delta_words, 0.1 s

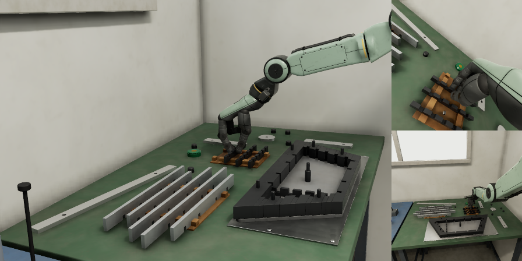R 100 383 1266, 0 100 0, -90 0 43, 2, tips 19 45 148, 31 66 150, 8 66 150, -14 48 74. Base. Camera 417, -1 25 97, 100 4 0

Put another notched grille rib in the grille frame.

R right 10 up 15 near 6 ccw 4 close 2t502516494i497489496m499491496r500500497 B500500500
